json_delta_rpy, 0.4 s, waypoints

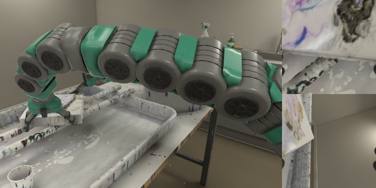R 1012 105 183, 61 78 -12, 27 -6 96, 126, tips 0 -75 146, 12 74 147, -12 74 147. L 841 284 113, 39 -28 -88, -63 -78 -3, 126, tips 0 75 145, 12 -74 147, -12 -74 147. Camera 219 623 489, 54 -75 -38, -81 -59 2

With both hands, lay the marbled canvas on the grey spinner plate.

{"right": {"position": {"x": -11.4, "y": 10.0, "z": 1.1}, "thumb": {"thumb_x": 0.0, "thumb_y": 0.1, "thumb_z": 0.1}, "index": {"index_x": 0.0, "index_y": -0.2, "index_z": 0.1}, "middle": {"middle_x": 0.0, "middle_y": -0.2, "middle_z": 0.1}}, "left": {"position": {"x": 6.3, "y": -6.0, "z": 0.1}, "rotation": {"roll": -0.3, "pitch": -0.4, "yaw": 0.4}}}
